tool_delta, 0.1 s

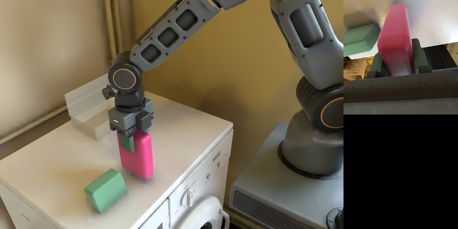R -98 464 581, 0 100 1, 61 -1 79, 37. Camera 582, -1 55 83, 100 1 0

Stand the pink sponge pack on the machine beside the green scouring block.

R500500514500500497497
